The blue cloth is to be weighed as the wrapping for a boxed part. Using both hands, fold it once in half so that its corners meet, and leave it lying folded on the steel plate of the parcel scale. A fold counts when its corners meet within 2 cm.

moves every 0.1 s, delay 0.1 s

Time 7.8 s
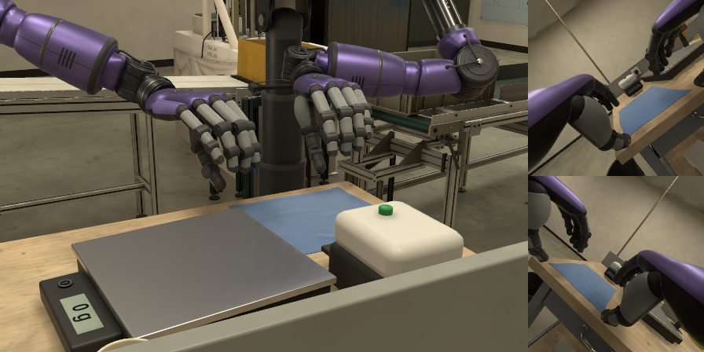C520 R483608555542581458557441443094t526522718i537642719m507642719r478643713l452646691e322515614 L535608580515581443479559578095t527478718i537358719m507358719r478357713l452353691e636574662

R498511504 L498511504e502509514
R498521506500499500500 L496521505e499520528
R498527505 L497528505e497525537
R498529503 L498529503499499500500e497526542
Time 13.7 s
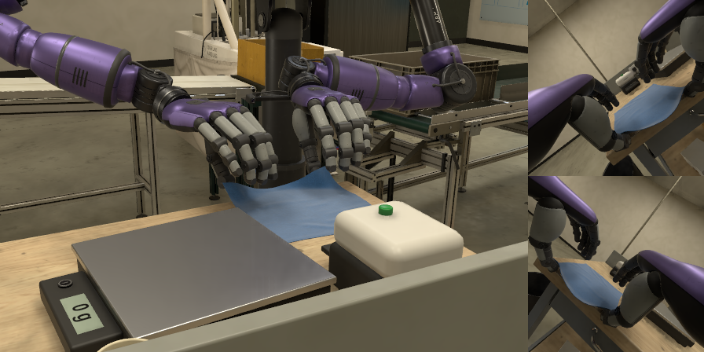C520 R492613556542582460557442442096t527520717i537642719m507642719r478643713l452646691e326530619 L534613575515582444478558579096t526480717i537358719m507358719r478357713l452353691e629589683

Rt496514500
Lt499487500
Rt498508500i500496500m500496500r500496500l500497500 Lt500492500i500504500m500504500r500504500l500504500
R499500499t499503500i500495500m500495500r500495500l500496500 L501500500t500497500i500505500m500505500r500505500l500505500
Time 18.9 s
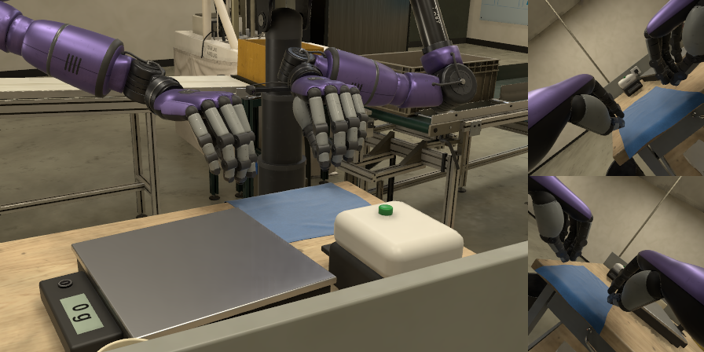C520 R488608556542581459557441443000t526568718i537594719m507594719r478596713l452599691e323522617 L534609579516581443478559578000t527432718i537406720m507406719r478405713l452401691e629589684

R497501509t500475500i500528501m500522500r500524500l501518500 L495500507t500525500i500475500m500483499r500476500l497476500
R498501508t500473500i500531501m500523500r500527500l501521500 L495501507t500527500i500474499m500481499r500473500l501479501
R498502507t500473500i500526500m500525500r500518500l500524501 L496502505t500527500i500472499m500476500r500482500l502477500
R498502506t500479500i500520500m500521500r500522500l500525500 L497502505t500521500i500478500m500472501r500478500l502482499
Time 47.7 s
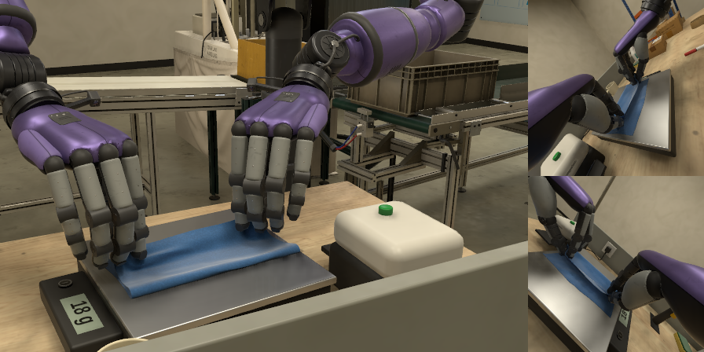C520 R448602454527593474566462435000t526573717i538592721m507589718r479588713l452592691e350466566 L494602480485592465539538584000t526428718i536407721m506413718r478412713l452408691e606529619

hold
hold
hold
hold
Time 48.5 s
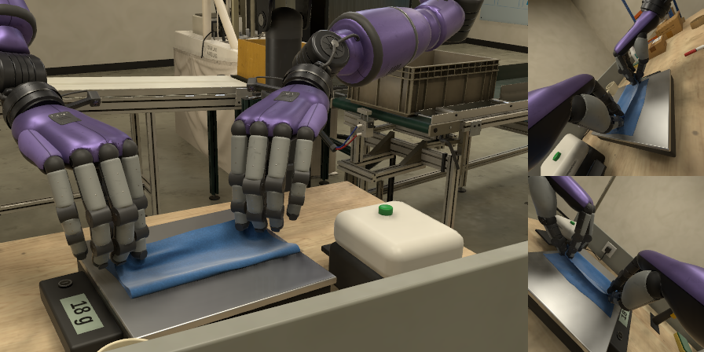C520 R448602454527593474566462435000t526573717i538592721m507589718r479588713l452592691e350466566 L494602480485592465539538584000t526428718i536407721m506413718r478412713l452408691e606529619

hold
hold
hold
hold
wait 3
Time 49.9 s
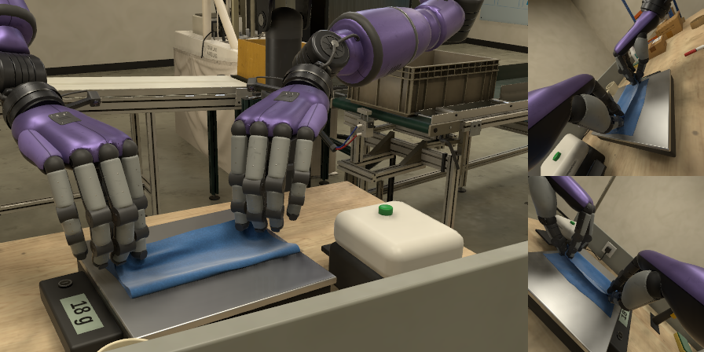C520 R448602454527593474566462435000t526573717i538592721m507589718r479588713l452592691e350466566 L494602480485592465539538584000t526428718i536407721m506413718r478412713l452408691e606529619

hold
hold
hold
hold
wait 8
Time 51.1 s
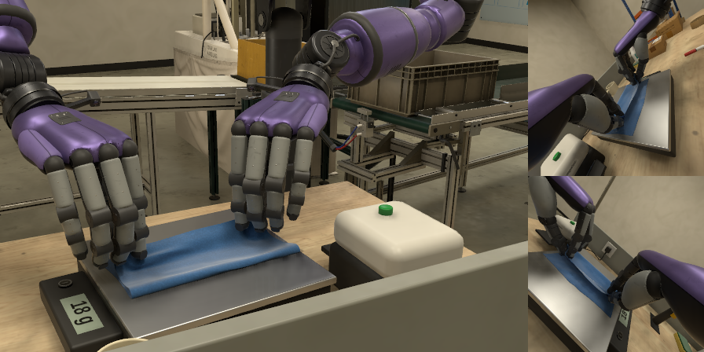C520 R448602454527593474566462435000t526573717i538592721m507589718r479588713l452592691e350466566 L494602480485592465539538584000t526428718i536407721m506413718r478412713l452408691e606529619

hold
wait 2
R499497502t504530487i497479492m500496497r499502500l499502500e520495483 L499498502t504467486i499522492m501506497r500497500l500498500
R500496502t502509495i498497497m500509500r499513501l499511501e522492482 L499497502t503489494i500503498m501492500r499487501l499489501
R500495501t500482500i498517500m500515499r500520500l499526501e524489481 L499497501t501517499i501482499m501473502r499474502l497478501
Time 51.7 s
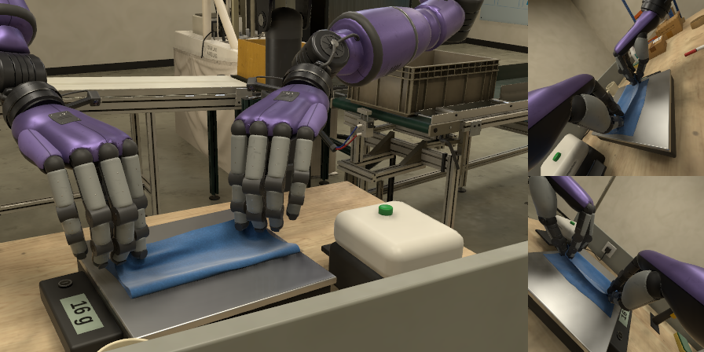C520 R448602454527592474566462435000t526573717i539592721m507589718r478589713l452593691e350465566 L494601480485592465539538584000t526428718i537407721m506412718r478411713l452407691e606529619

R500496501t500471501i498527499m500523501r501527500l499526500e525490480 L499497501t500528501i500474499m501476501r500469501l500478500
R500495501t501467502i499527499m500518501r501518499l501519499e522493482 L499496501t501533501i500473498m500483499r501481499
R499497502t500483501i500515499m500517502r500513500l501510499e520494484 L498497502t500518501i500486500m500489500r501491498l502487499
R499496501t500496500 L498497502t500505500i500496500r500498499
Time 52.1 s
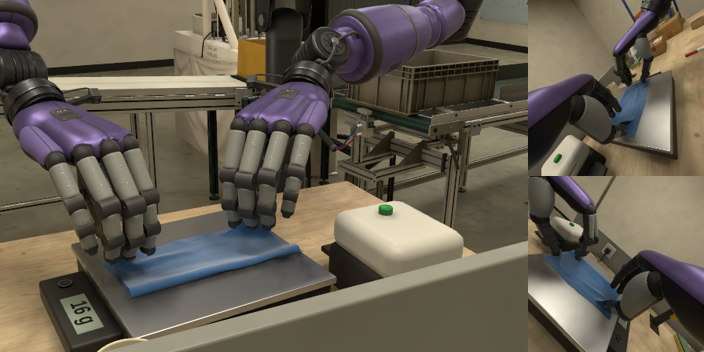C520 R449601454528592474566462435046t526544718i536619720m507613718r479617713l451621691e351462565 L494600480485593465539538584046t526456718i537381719m507387718r478380713l452384691e606528619

R499496501 L498497501t500499500m500494501
R500496501i500499500 L499497501i500501500
R500496502 L499497502
R498494505 L499495505
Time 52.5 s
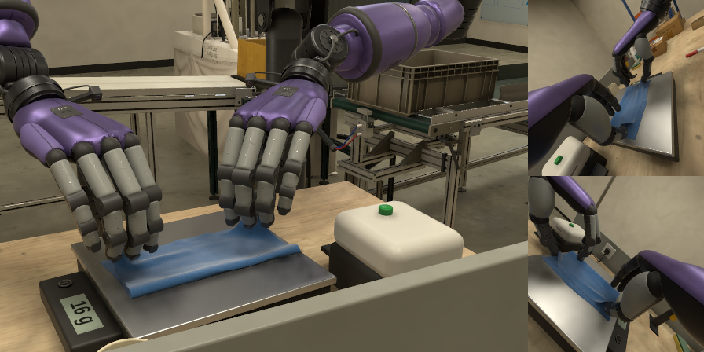C520 R449600454527593474566462435051t526543718i536620719m507620719r478621713l452624691e352461565 L493599479485593465539538584051t527457717i537380720m507380719r478379713l452376691e605527618

R495491507 L499493508
R493488510 L499490512
R492486512 L498487514
R491482513 L498484516e506491497
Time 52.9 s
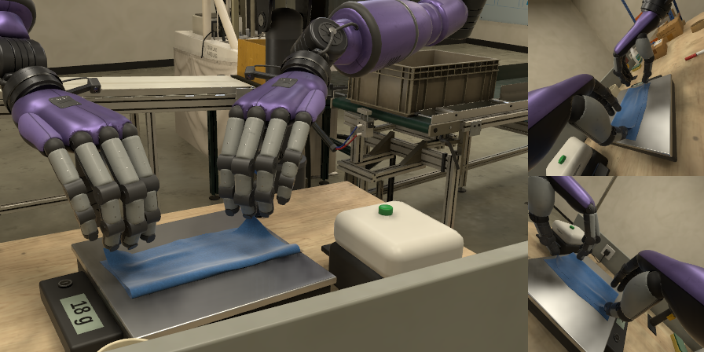C520 R447595457527592473566462435051t526543718i536620719m507620719r478621713l452624691e346461571 L493594483485592464538539584051t527457717i537380720m507380719r478379713l452376691e609528619

R489479514 L498482517
R489476514 L498480517
R489476514 L498479517
R489476513e517465490 L498478516
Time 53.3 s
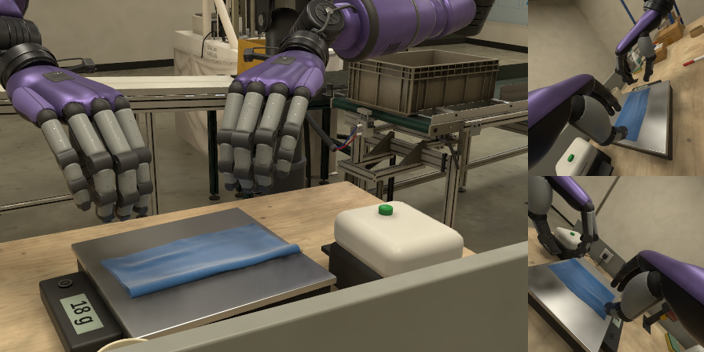C520 R444586463528592472566461436051t526543718i536620719m507620719r478621713l452624691e337461581 L492585489485592464538539584051t527457717i537380720m507380719r478379713l452376691e615525619

R489475512e524453486 L498477514
R488473511e527449485 L499477513
R488473511e528449485 L499477514
R488474510e529450485 L499477513
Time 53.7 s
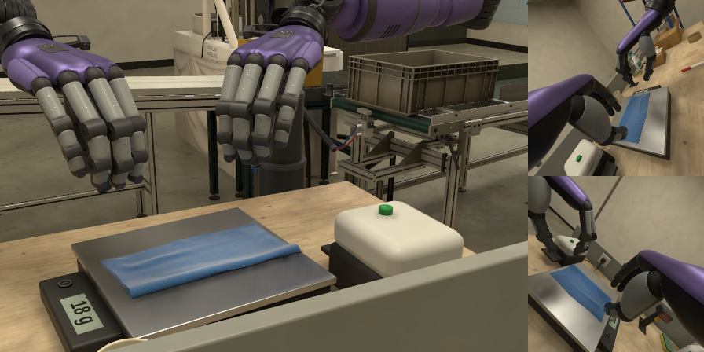C520 R442576467529592472565460436051t526543718i536620719m507620719r478621713l452624691e336450586 L492575495485592464538539584051t527457717i537380720m507380719r478379713l452376691e619521618

R488477508e529454484 L498479511
R489482507e529460483 L499484508
R492488505e527471481 L499490504
Re524482479 L499497502
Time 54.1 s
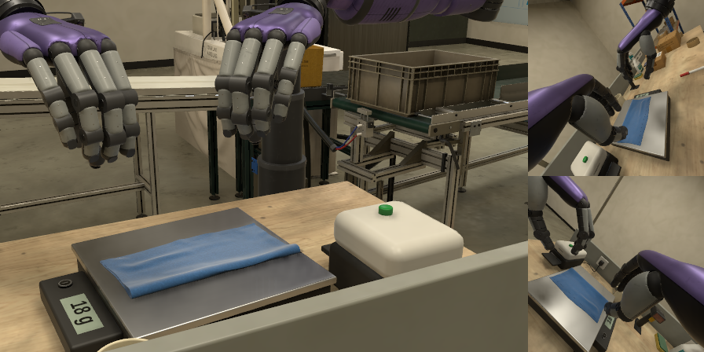C520 R440568470528592473566461435051t526543718i536620719m507620719r478621713l452624691e339439588 L492568498485592465538538584051t527457717i537380720m507380719r478379713l452376691e621517617

hold
R497499502
L500499502
hold
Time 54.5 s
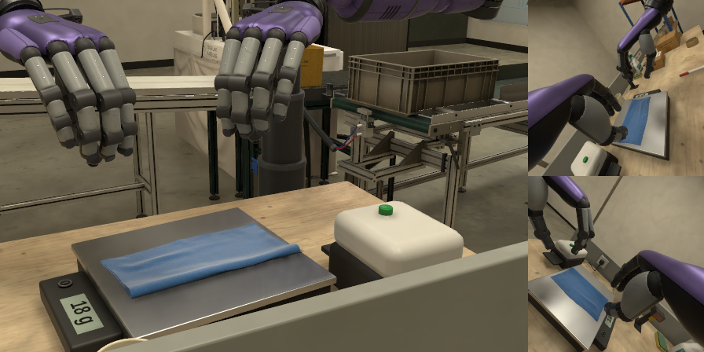C520 R439568470527593474566462435051t526543718i536620719m507620719r478621713l452624691e341436587 L492568498485593465539538584051t527457717i537380720m507380719r478379713l452376691e620517617

hold
hold
hold
hold
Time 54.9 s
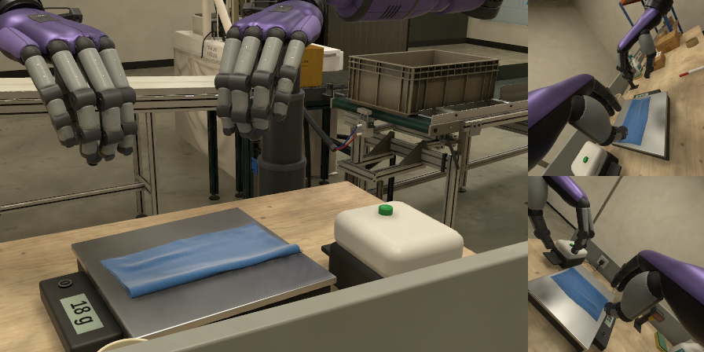C520 R439568470527593474566462435051t526543718i536620719m507620719r478621713l452624691e341435587 L492568498485593465539538584051t527457717i537380720m507380719r478379713l452376691e621517617

hold
hold
hold
hold
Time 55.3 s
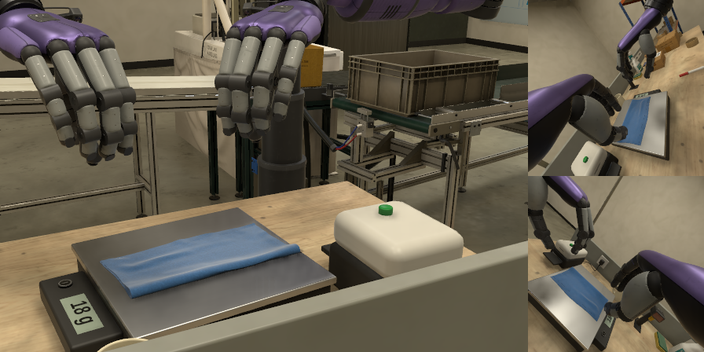C520 R439568470527593474566462435051t526543718i536620719m507620719r478621713l452624691e341435587 L492568498485593465539538584051t527457717i537380720m507380719r478379713l452376691e621517617

done
